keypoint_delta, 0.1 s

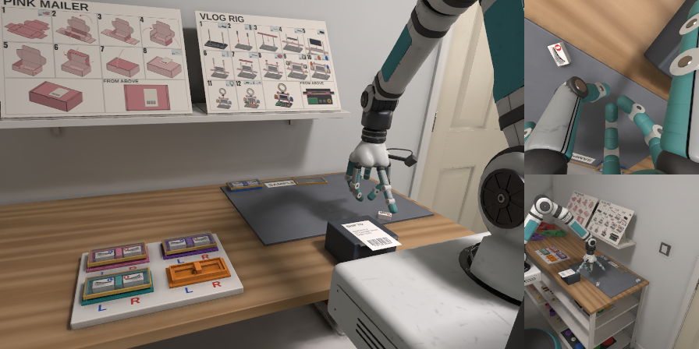R 289 354 851, 0 100 0, -100 0 -1, 16, tips 0 -16 146, 110 -35 132, 9 12 146, -10 13 146, -112 -36 130. Base. Camera 453, 1 34 94, 100 -4 0

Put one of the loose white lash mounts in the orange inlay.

R519504511534500518465500481t500481501i503499497m512516501r489515501l499500500 B500500500
